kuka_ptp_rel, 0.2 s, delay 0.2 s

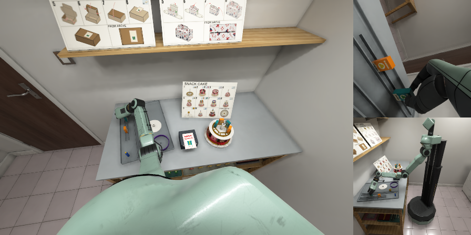R joints 23 35 66 43 -71 -103, 797 -147 877, 53 -15 -83, 39 92 9, 2, tips 20 42 148, 21 72 150, 8 53 83, -13 49 75. Torso joints 638. Base. Head -43 52. Camera 86 -51 1611, 45 -42 -79, -68 -73 0

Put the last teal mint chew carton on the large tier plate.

PTP_REL {A1 2.52, A2 -4.75, A3 9.77, A4 -2.52, A5 -1.82, A6 6.06}
GRIP(0.0)
SET_middle({middle_x 0.0, middle_y 0.1, middle_z -1.4})
SET_ring({ring_x 0.0, ring_y 0.7, ring_z -1.5})
